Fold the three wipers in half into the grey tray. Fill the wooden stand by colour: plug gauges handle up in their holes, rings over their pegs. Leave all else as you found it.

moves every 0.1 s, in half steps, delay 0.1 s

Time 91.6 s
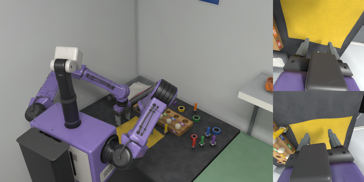C535 R509779535500600501430501429064e525665478 L476780567500600500430500429064e400690572

R498528496499504501500 L503528500500504500500
R498538496499506501500 L504538501500506500500e512526505
R498542496500506500500 L506544500e514528505
R498544496500506500500 L504544501501506501500e513532507
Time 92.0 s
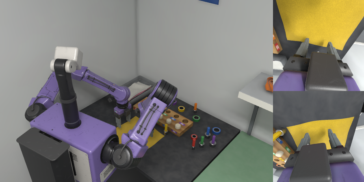C535 R509785534500600500428499431064e525668481 L477785567500600500428500431064e402693573

R498538496 L504538501e513524504
R498530496500504500500 L503530500500504500500
R500518497 L503518500
hold
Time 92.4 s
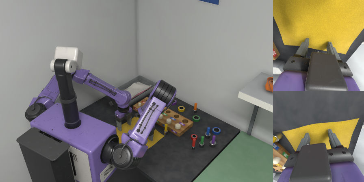C535 R509791534500600500426499432064e524670484 L478791567500600500427500432064e404697574

hold
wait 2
R500502500 L500504500
R500504500 L500506500
R500508500 L500510500
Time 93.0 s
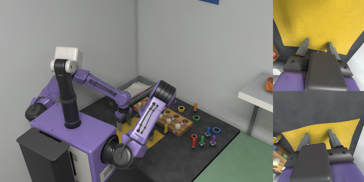C535 R509791534500600500426499432064e524670484 L478791567500600500426500432064e404697574

R500508500 L500508500
hold
L500508500
hold
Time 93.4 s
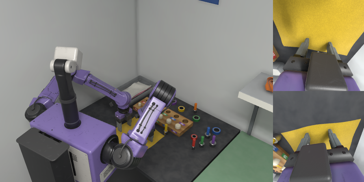C535 R509792534500600500426500432064e524671485 L478792567500600500427500432064e404698574

hold
R500504500500500500492 L500508500500500500492
R500506500
hold
R500506500499500501492 L500506500500500500492
L500508500
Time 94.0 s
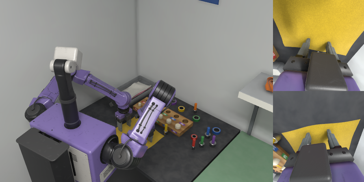C535 R508792534500600500426500432049e524671485 L478792567500600500427500432050e404697574

R501506501500500500492 L501508501500500500492
hold
R500508500500500500492 L500508500500500500492
hold
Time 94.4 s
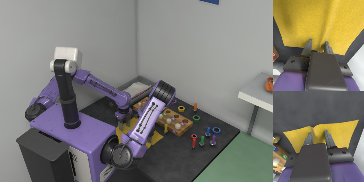C535 R508792534500600500426500432035e524671485 L478792567500600500427500432035e404697574

R501506501499500501492 L501508501500500500492
hold
R501506501500500500492 L500508503500500500492
hold
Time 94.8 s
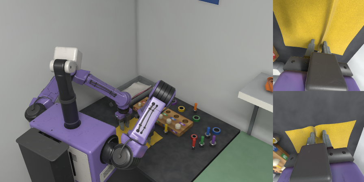C535 R508792534500600500426500432021e524671485 L478792567500600500427500432021e404697574

R500508500500500500492 L500508503500500500492
hold
R500506500499500501494 L500510503500500500494
hold
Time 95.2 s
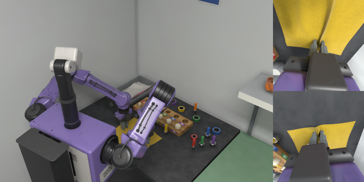C535 R508792534500600500426500432007e524671485 L477792567500600500426500432009e404697574

R503506500499500501497 L502508504500500500497
R503508500
R501508499500500500497 L503508506500500500497
hold
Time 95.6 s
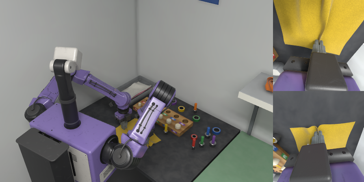C535 R508792534500600500427500432002e524671485 L477792567500600500426500432002e404697574

hold
hold
hold
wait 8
R503508500499502501540 L503508506500500500540
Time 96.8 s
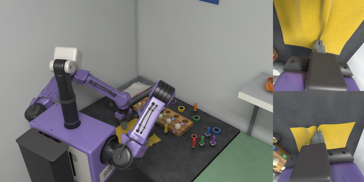C535 R508792534500600501427501432002e524671485 L477792567499600500426500432002e404697574

R503508500499502501540 L503506506500500500540
R501506499499500501540 L503506506500500500540
R500506497497500500517 L501506501500500500514
hold
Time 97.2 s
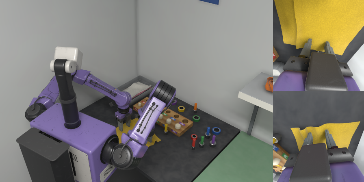C535 R509792534500600500427500432052e524671485 L478792567500600500426500432051e404697574

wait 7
L500504503
hold
hold
R499492499 L500490503
R499480499500502503500 L500478503
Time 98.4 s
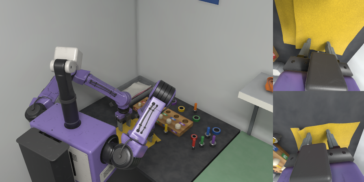C535 R509792534500600500427500432052e524671485 L478792567500600500426500432052e404697574

R499478499 L501476501
hold
hold
hold
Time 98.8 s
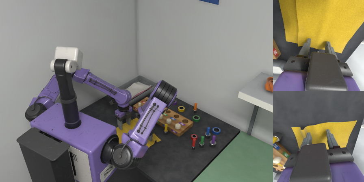C535 R508789533499600500426499433052e525669482 L478789567500600500426500432052e403695573

hold
hold
hold
R500500500501504499492 L503500503500504497492
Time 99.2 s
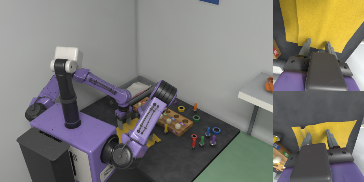C535 R508789534499600500426499433052e525669482 L478789567499600500426500432052e403695573

R501502501501508499500 L509502505500508497500
R503506503501510499500 L513506509499512499500
R501510501499512499500 L516510512500512500500
R503512500 L513512509500510500500
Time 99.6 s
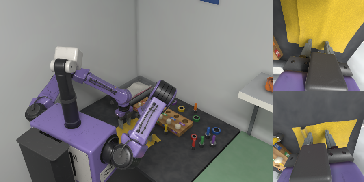C535 R509789534500600500423500436044e524669483 L479789568500600500423500436044e404697574

R501510501 L509512508
R500506500 L503510503
hold
hold
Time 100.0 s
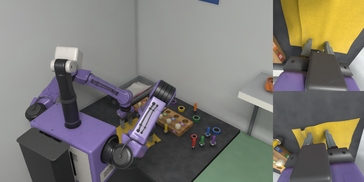C535 R509791534500600500421500438044e524670484 L481791570500600500421500439044e405698574

hold
hold
R500502500 L500502500
R500504500 L500504500
R500508500 L500508500
